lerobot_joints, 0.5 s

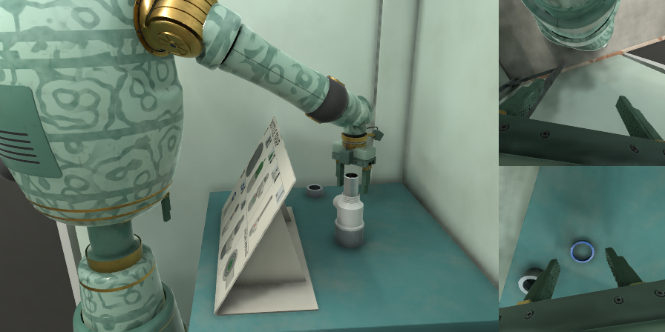R joints 49 39 -56 54 -144 88 1, 506 -406 45, 0 0 -100, -30 -95 0, 69. L joints -18 -1 -31 111 28 -115 67, 203 77 -3, 0 -1 -100, 0 100 -1, 110. Torso joints 453. Base. Camera -561 -718 537, 80 48 -36, 50 -86 -4
{"right_j1.pos": 48.8, "right_j2.pos": 39.4, "right_j3.pos": -55.8, "right_j4.pos": 54.2, "right_j5.pos": -144.5, "right_j6.pos": 87.8, "right_j7.pos": 0.7, "right_grip.pos": 63, "left_j1.pos": -17.6, "left_j2.pos": -0.6, "left_j3.pos": -31.5, "left_j4.pos": 111.4, "left_j5.pos": 27.5, "left_j6.pos": -115.2, "left_j7.pos": 67.2, "left_grip.pos": 100, "t1.pos": 452.9, "forward.pos": 0.0, "left.pos": 0.0, "turn_left.pos": 0.0}

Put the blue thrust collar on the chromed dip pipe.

{"right_j1.pos": 48.4, "right_j2.pos": 38.2, "right_j3.pos": -55.6, "right_j4.pos": 51.7, "right_j5.pos": -144.2, "right_j6.pos": 86.1, "right_j7.pos": 0.2, "right_grip.pos": 63, "left_j1.pos": -17.6, "left_j2.pos": -0.6, "left_j3.pos": -31.4, "left_j4.pos": 111.4, "left_j5.pos": 27.6, "left_j6.pos": -115.2, "left_j7.pos": 67.2, "left_grip.pos": 100, "t1.pos": 452.9, "forward.pos": 0.0, "left.pos": -0.1, "turn_left.pos": 0.0}
